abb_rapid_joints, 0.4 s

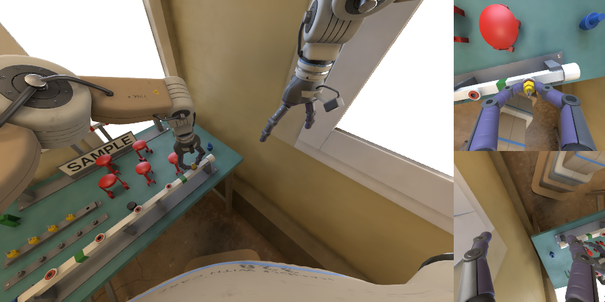R joints 141 22 -126 102 -67 42 62, 385 -224 311, 0 1 -100, -22 98 0, 126, tips 0 -74 146, 0 74 147. L joints 103 -11 -128 58 -60 30 -79, 462 66 109, 0 0 -100, 46 -89 0, 17, tips 0 16 145, 0 -17 147. Torso joints 541. Base. Camera 97 -13 588, 65 -10 -75, -15 -99 0
T_ROB_R: MoveAbsJ [141.1,21.8,-125.5,102.2,-66.9,41.7,61.8], vmax, fine, tool0;
T_ROB_R: g_MoveTo 126.1;
T_ROB_R: Set_thumb [0.0,-74.4,146.1];
T_ROB_R: Set_index [0.0,73.7,146.7];
T_ROB_L: MoveAbsJ [102.8,-11.5,-127.8,57.7,-60.1,30.5,-79.0], vmax, fine, tool0;
T_ROB_L: g_MoveTo 16.7;
T_ROB_L: Set_thumb [0.0,16.1,145.4];
T_ROB_L: Set_index [0.0,-17.1,146.5];
Set_torso [541.4];
Set_base [0.0,0.0,0.0];

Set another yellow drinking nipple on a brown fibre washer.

T_ROB_R: Set_index [0.0,73.6,146.8];
T_ROB_L: MoveAbsJ [105.9,-10.9,-126.6,59.2,-61.7,32.0,-78.9], vmax, fine, tool0;
T_ROB_L: g_MoveTo 29.5;
T_ROB_L: Set_thumb [0.0,23.1,145.4];
T_ROB_L: Set_index [0.0,-22.2,146.5];
